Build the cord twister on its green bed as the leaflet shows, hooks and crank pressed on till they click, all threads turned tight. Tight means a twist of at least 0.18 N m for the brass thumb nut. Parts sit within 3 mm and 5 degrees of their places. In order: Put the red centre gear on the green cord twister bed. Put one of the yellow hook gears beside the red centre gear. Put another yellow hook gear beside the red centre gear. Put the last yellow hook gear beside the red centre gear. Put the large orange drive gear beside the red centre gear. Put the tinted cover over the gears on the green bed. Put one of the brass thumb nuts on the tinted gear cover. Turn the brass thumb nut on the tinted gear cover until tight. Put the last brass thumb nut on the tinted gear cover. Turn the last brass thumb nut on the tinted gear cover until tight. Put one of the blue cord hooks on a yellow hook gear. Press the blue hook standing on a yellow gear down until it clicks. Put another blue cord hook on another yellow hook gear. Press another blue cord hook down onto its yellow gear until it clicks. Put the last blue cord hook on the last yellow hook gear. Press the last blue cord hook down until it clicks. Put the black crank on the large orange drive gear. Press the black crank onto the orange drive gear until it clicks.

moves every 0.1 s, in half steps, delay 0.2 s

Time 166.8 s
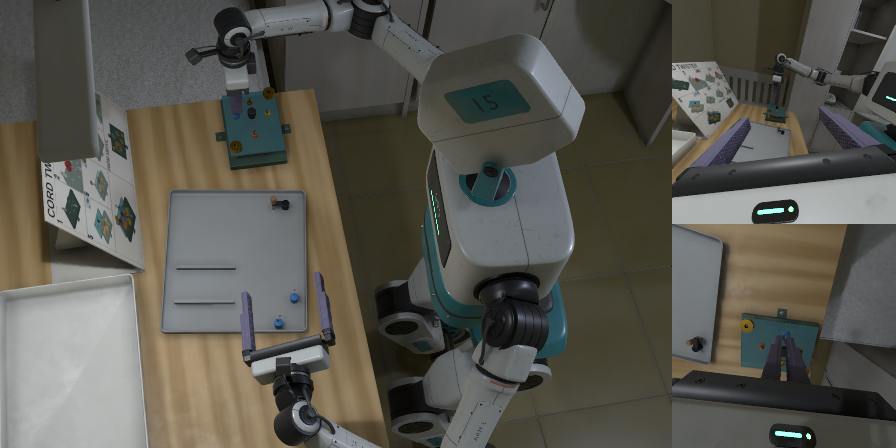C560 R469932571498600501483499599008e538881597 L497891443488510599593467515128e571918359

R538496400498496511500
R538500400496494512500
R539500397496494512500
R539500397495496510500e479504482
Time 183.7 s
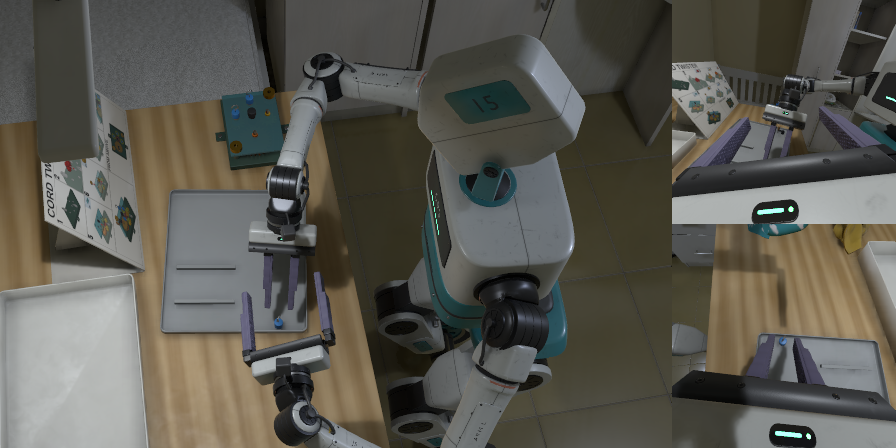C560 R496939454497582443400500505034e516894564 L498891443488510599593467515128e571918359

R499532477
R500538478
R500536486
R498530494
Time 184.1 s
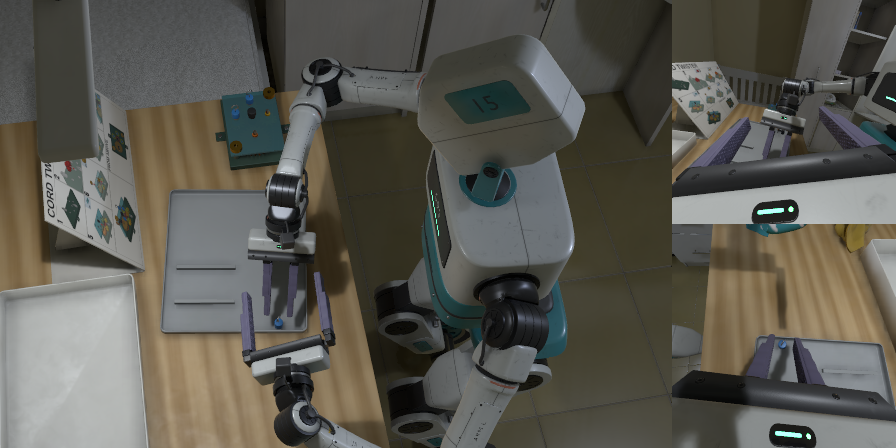C560 R495943450497582443400500505034e516896561 L498891443488510599593467515128e571918359

R499524498
R500516500
R500508500
hold
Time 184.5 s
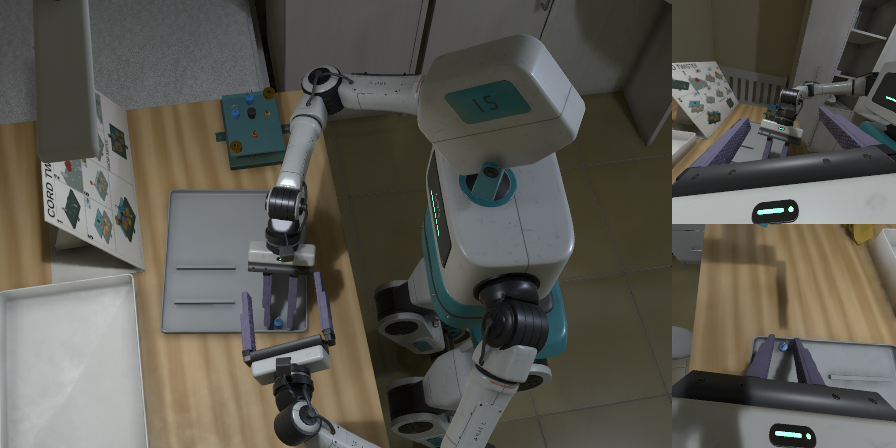C560 R495950448497582443400500505034e517899560 L498891443488510599593467515128e571918359

hold
R500500500500500500466
hold
hold
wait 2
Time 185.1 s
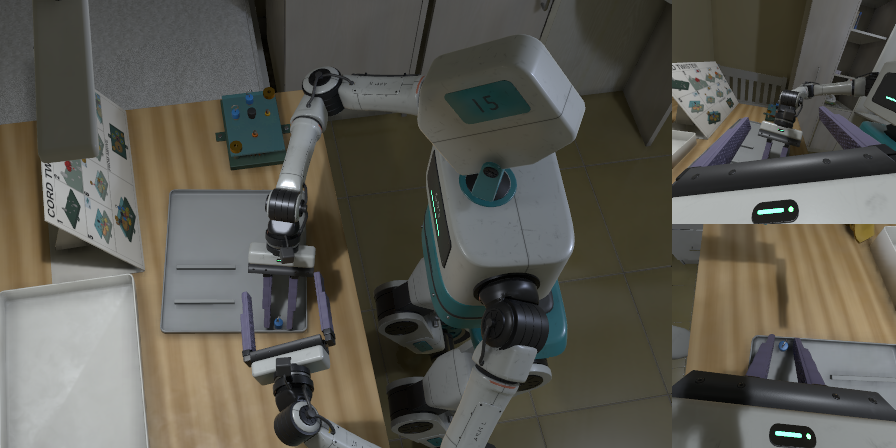C560 R495951448497582443400500505034e517900560 L498891443488510599593467515128e571918359

hold
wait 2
R499480503
R499458510500504500500
R496444527500518500500
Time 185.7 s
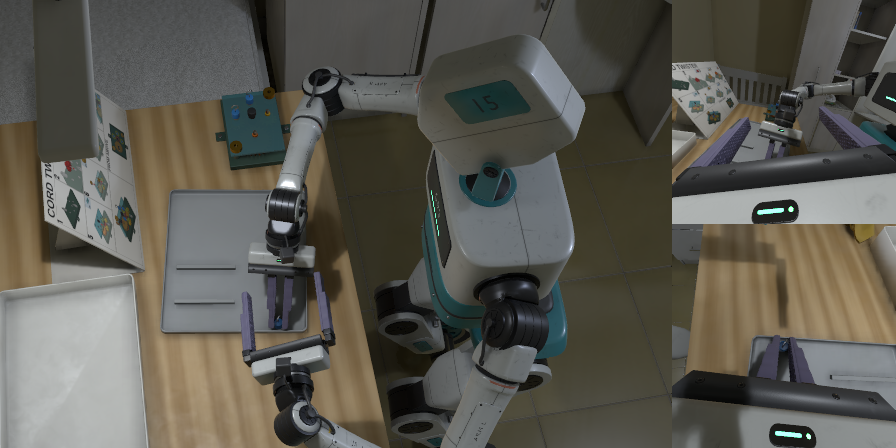C560 R495951448497582443400500505016e517900560 L498891443488510599593467515128e571918359

R492444543500530500500
R490452559500534500500
R488462570502534499500e518474555
R486474575501536497500e525476562
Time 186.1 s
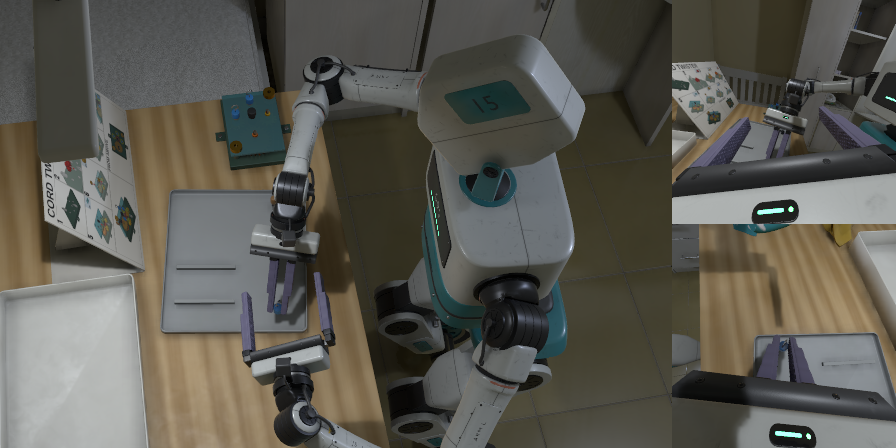C560 R494940454489582443402499517016e517895565 L498891443488510599593467515128e571918359

R484482579500536500500
R484488579500534500500
R483492582500534500500
R482496583500536500500
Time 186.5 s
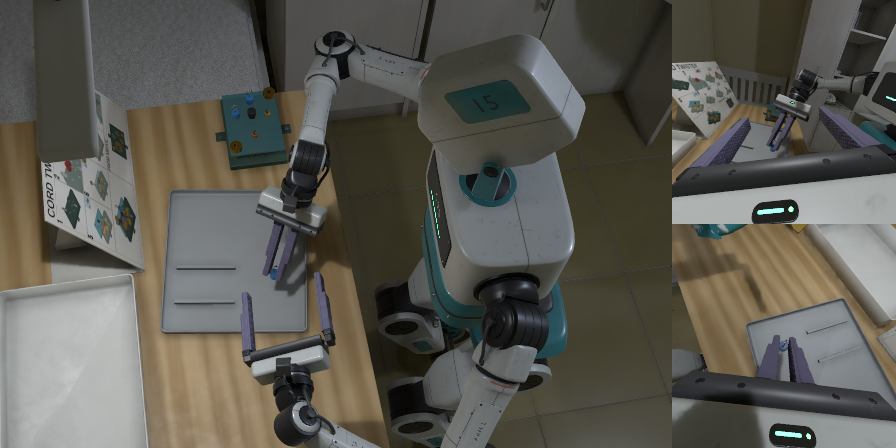C560 R491933470474582448410500544016e523890578 L498891443488510599593467515128e571918359

R479498582502536499500
R479500582502536499500
R477500583500536500500
R478500585500536500500
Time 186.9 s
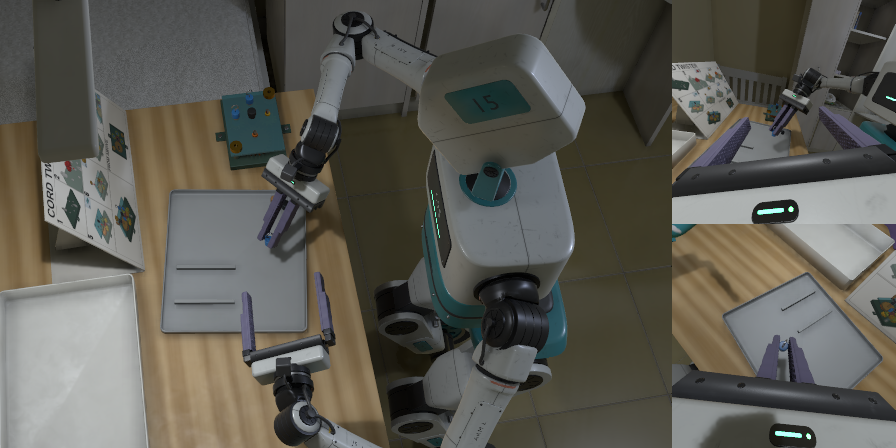C560 R488932489462582457425500566016e532888590 L498891443488510599593467515128e571918359

R478502585502536499500
R477500583502536499500e536482530
R477500583500536500500e536480527
R480500584501536502500
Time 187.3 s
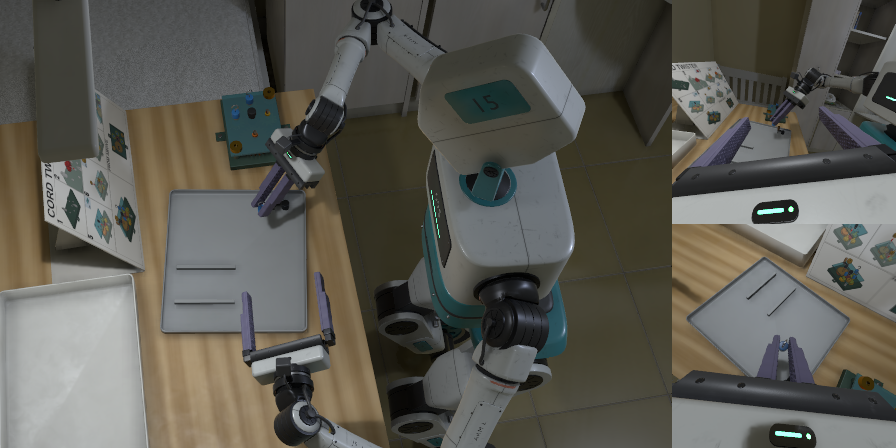C560 R483932508451582469446500584016e542886599 L498891443488510599593467515128e571918359

R481500586501536502500
R483500585500536500500
R486500585502536499500
R488500586502536499500
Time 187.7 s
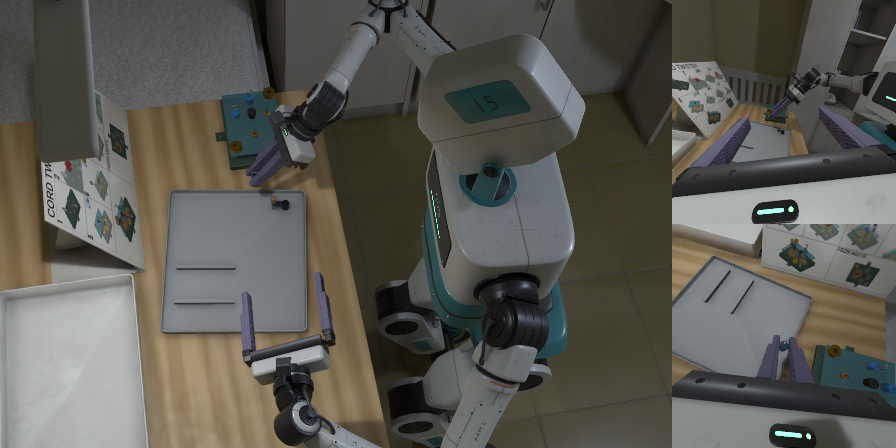C560 R478932526444581484472500596016e550882604 L498891443488510599593467515128e571918359

R491500586500536500500
R498500587500534500500
R506502587502534499500
R510502586503536501500
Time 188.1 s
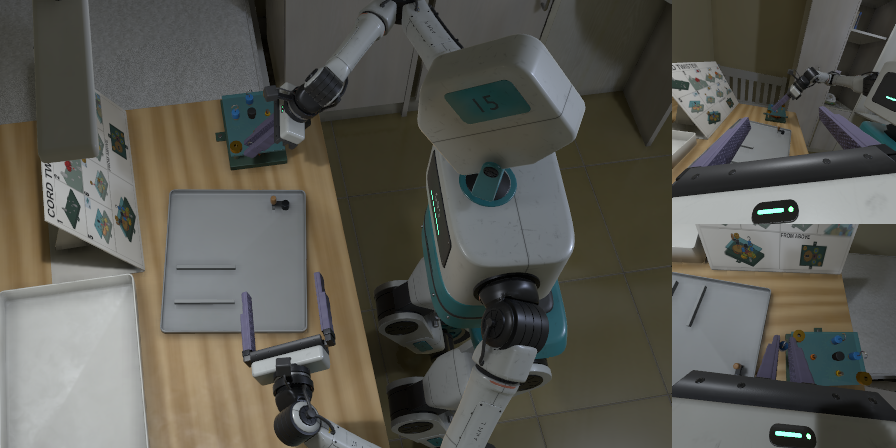C560 R476932546442582499499500600016e557880608 L498891443488510599593467515128e571918359

R516500587501536502500
R524500582500534500500
R529502574500530500500
R523506554502522499500
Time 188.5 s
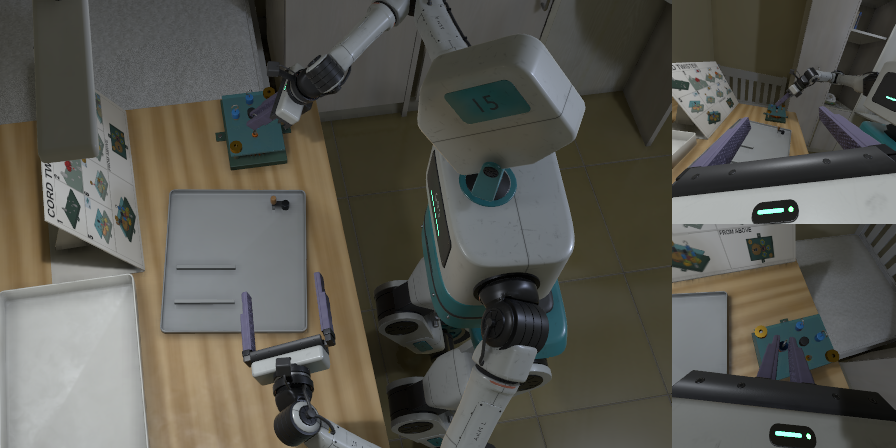C560 R478932565444581515526500597016e566876611 L497891443488510599593467515128e571918359

R515510531502514499500
R509508513
hold
hold
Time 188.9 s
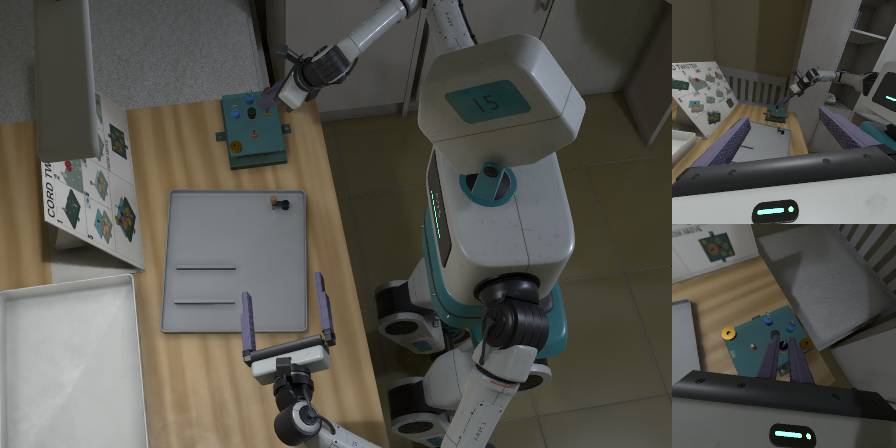C560 R483933577448582525542499591016e572873613 L498891443488510599593467515128e571918359

hold
hold
hold
R499508498
R499518498
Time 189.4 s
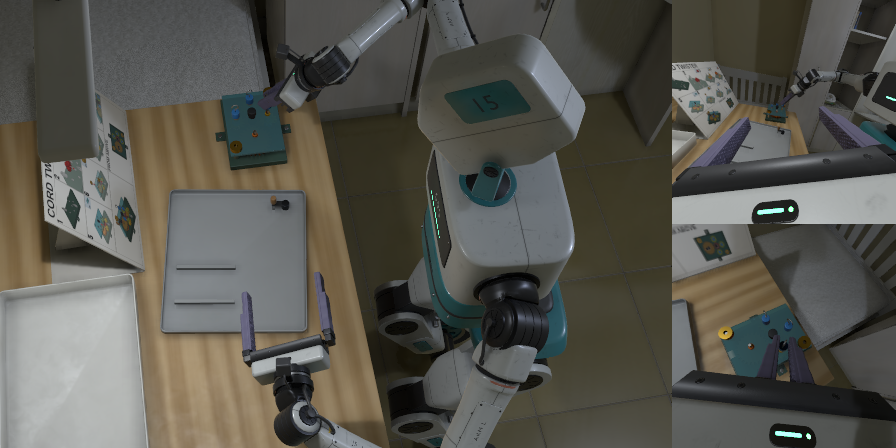C560 R484934578448582525543499590016e573873613 L498891443488510599593467515128e571918359

R499518498
R500514500
R500514500
R500516500
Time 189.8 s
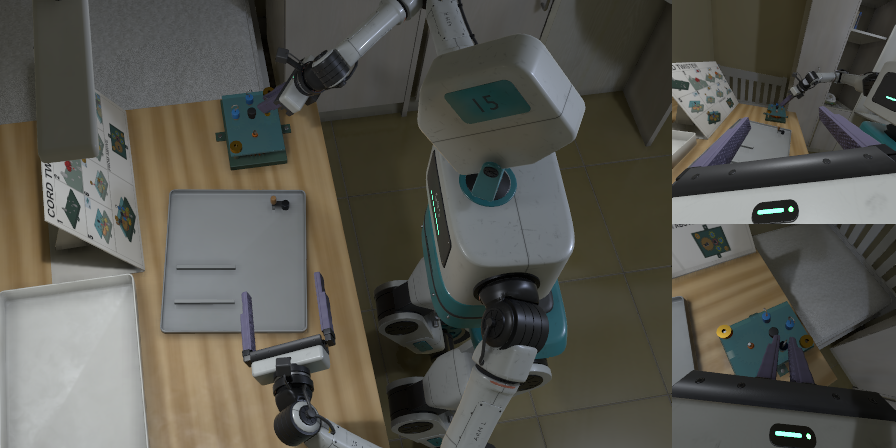C560 R483937577448582525543499590016e572874612 L498891443488510599593467515128e571918359

R500510500
hold
hold
R500502500500500500512
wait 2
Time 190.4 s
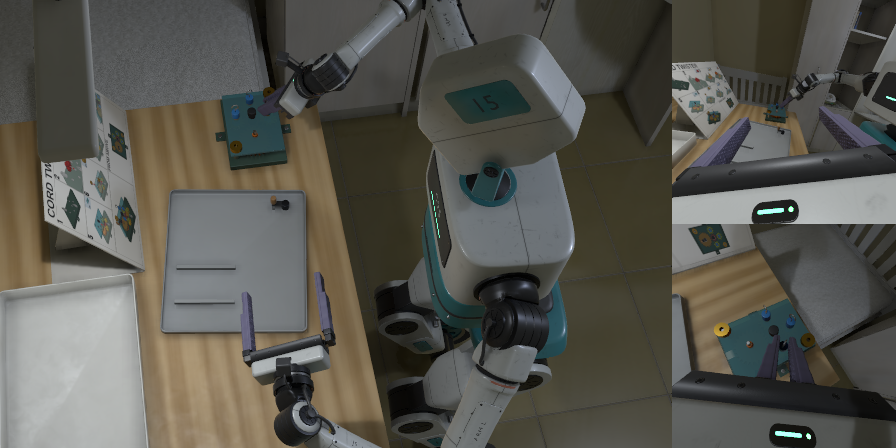C560 R483939577448581525543499590016e572874612 L498891443488510599593467515128e571918359

hold
R500496500497502495500
R501490502493504485500
R501490502489504476500
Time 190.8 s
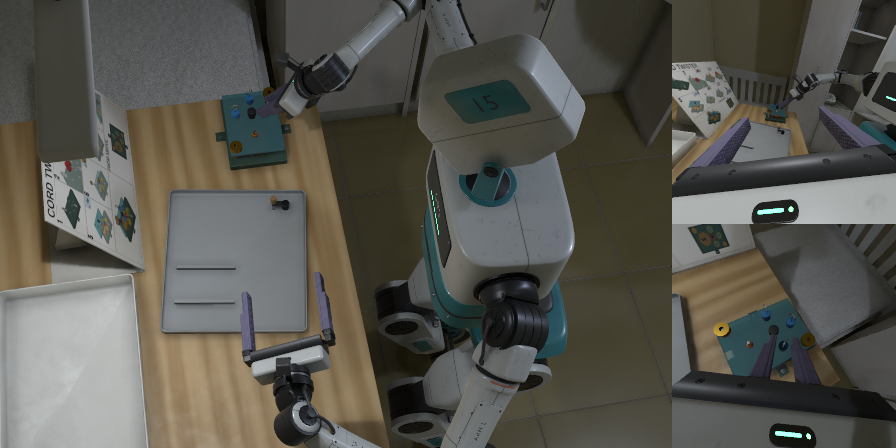C560 R483939577448582525543499590028e572874612 L498891443488510599593467515128e571918359

R502494499486504471500
R502498499483504470500
R503500498483504470500
R503500498483504470500
